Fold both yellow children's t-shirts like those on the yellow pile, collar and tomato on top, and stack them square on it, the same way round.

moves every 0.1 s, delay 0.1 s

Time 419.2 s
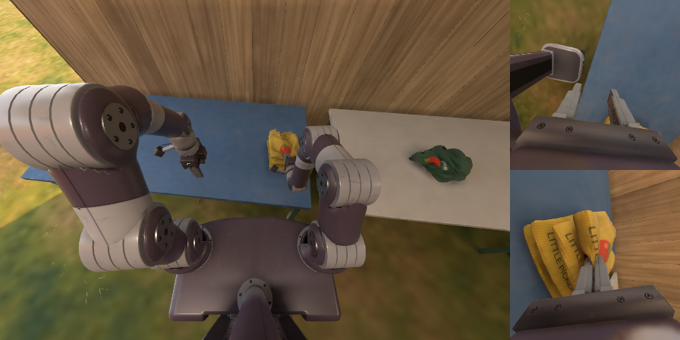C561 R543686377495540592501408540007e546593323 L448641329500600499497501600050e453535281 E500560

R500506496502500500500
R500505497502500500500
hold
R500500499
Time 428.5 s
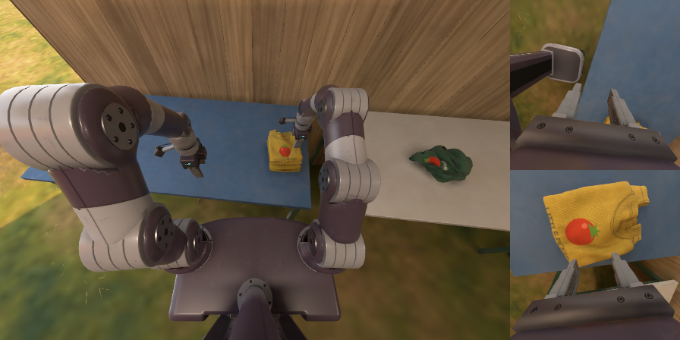C561 R553668389501599512498488599060e551570328 L448641329500600499497501600050e453535281 E500560

R503514509494500500500
R503516508495500500500
R502515507496500500500
R502512506497500500500
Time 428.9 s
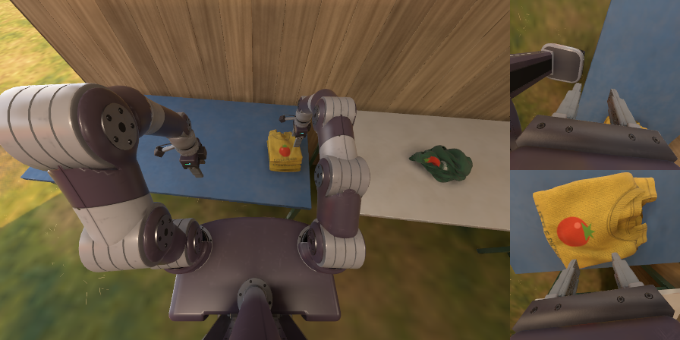C561 R555675393501600502498498600060e552581334 L448642329500600499497501600050e453535281 E500560

R501508503498500500500
hold
hold
hold
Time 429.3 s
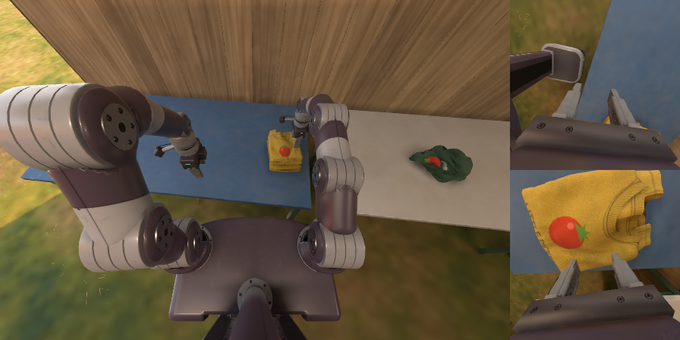C561 R555678395501600499498501600060e552584336 L448642329500600499497501600050e453535281 E500560

hold
R500501499
R500504499
R500505499
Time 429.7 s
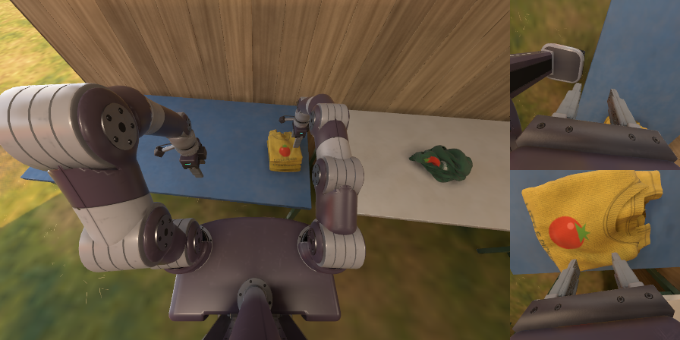C561 R555679395501600500498500600060e552585336 L448641329500600499497501600050e453535281 E500560

R500505499
R500505499
R500505498
R500504498
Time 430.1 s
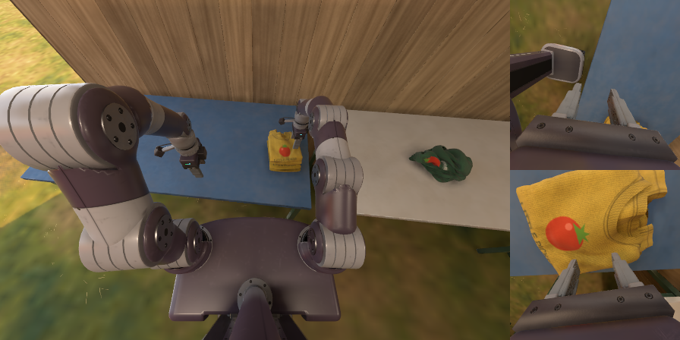C561 R555681395501600500498500600060e552587336 L448641329500600499497501600050e453535281 E500560

R500504499
R500505500
R500505499
R500505499
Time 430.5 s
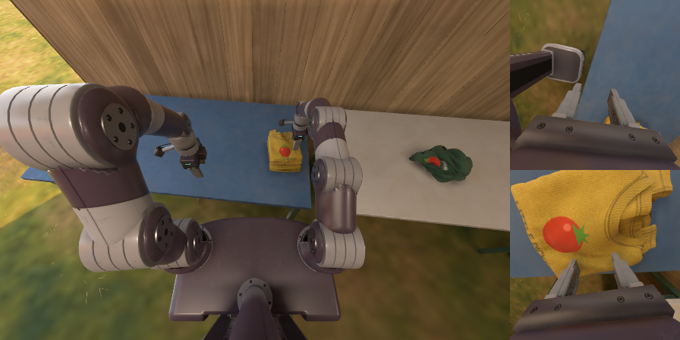C561 R555683395501600500498501600060e552588337 L448641329500600499497501600050e453535281 E500560

R500505499
R500504499
R500504499
R500504499
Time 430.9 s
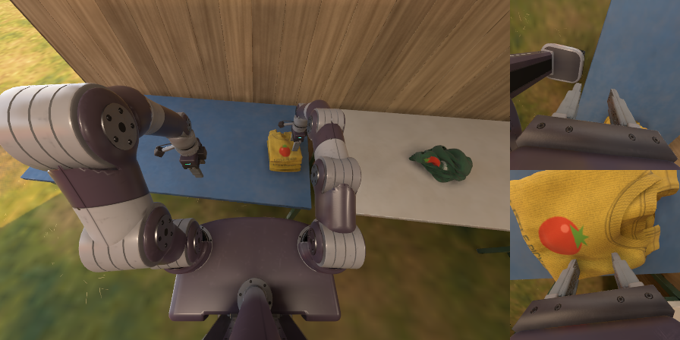C561 R555686395501600500498500600060e552590337 L448641329500600499497501600050e453535281 E500560

R500505499
R500505499
R500505499
R500505499
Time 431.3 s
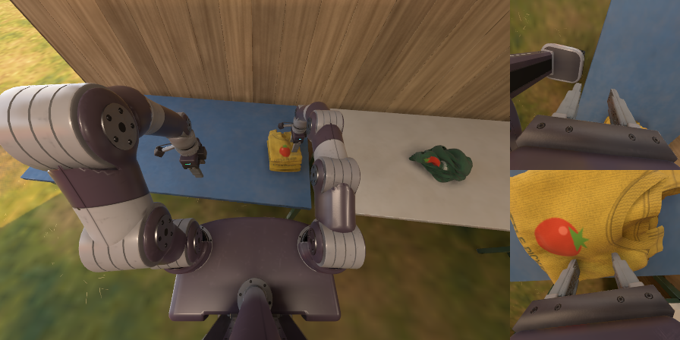C561 R555688395501600499498501600060e552592338 L448641329500600499497501600050e453535281 E500560

R500505499
R500505499
R500505499
R500505499
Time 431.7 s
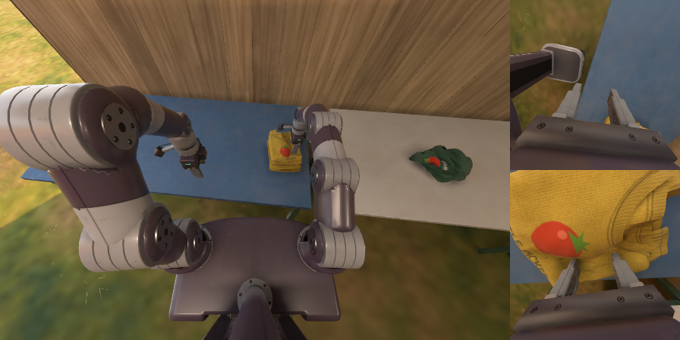C561 R555691395501600500498500600060e552594338 L448641329500600499497501600050e453535281 E500560

R500505499
R500505498
R500506498
R501506498
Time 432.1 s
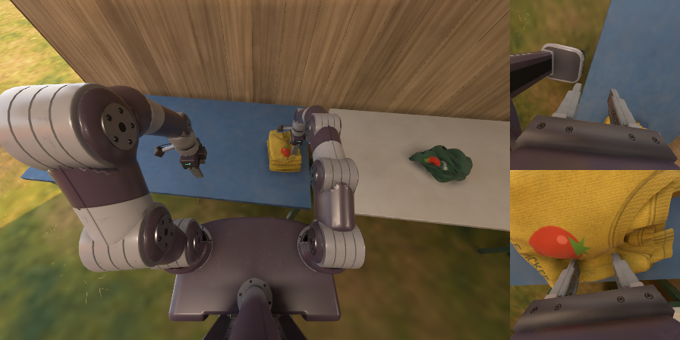C561 R555692395501600500498500600060e552595339 L448642329500600499497501600050e453535281 E500560

R500498499
R500498498
hold
hold
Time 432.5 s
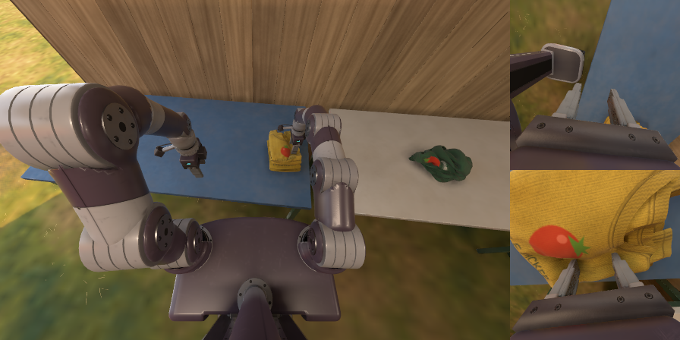C561 R555692395501600500498500600060e552595338 L448642329500600499497501600050e453535281 E500560

hold
hold
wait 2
R500496498
R500491498
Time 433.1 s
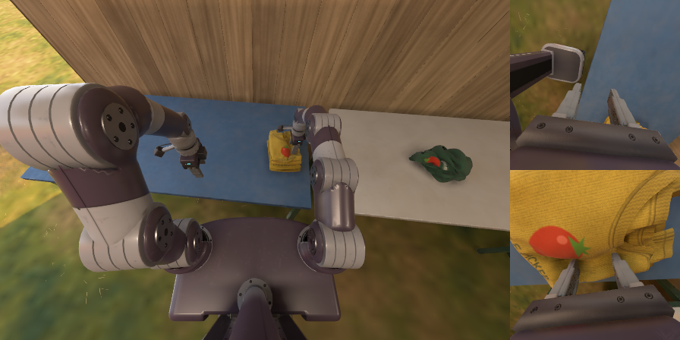C561 R555691395501600500498500600060e552594338 L448642329500600499497501600050e453535281 E500560

R500488498
R500486499
R500485499
R500485499
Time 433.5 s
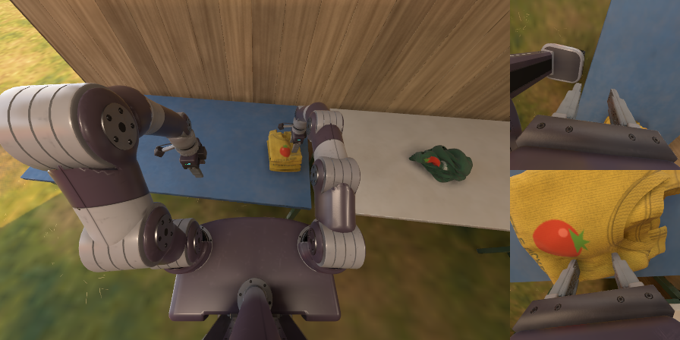C561 R555686395501600500498500600060e552590337 L448641329500600499497501600050e453535281 E500560

R500485499
R499486499500500501500
R498487498
R497488498
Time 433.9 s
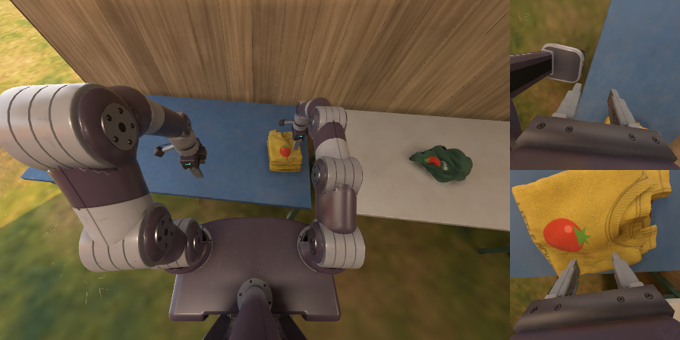C561 R555680395500600500498500600060e552586336 L448641329500600499497501600050e453535281 E500560

R491489497
R486490496
R484493495
R484496496
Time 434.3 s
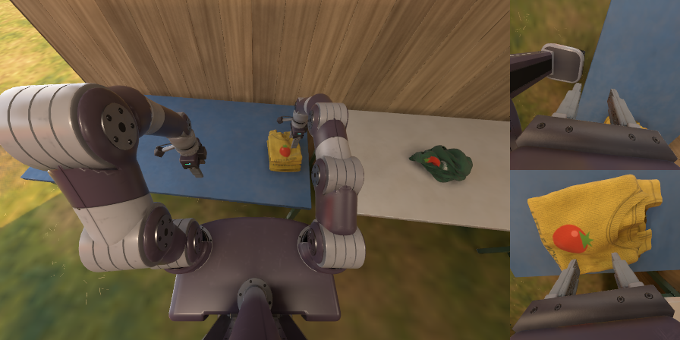C561 R550677393500600500498500600060e549582335 L448641329500600499497501600050e453535281 E500560

R485498496
R487499496
R488500497
R488501497
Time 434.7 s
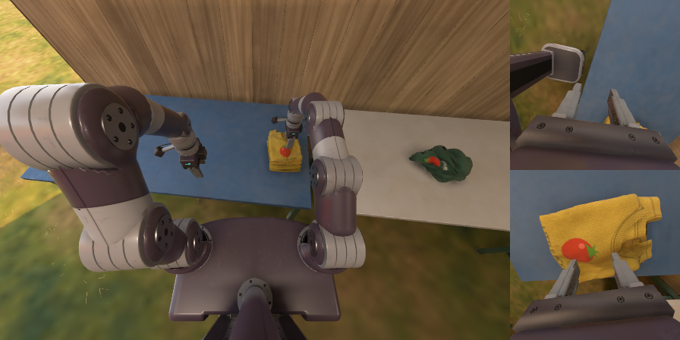C561 R544676392500600500498500600060e546581334 L448642329500600499497501600050e453535281 E500560

R490502497
R492502498
R495501498
hold
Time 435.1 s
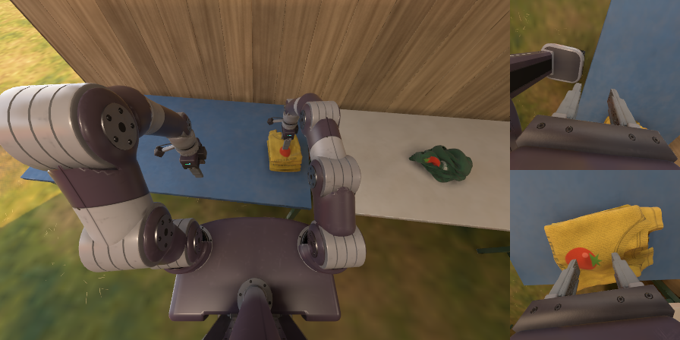C561 R540678392500600500498500600060e544582334 L448642329500600499497501600050e453535281 E500560

hold
hold
R500500499
R500502499
R500504499
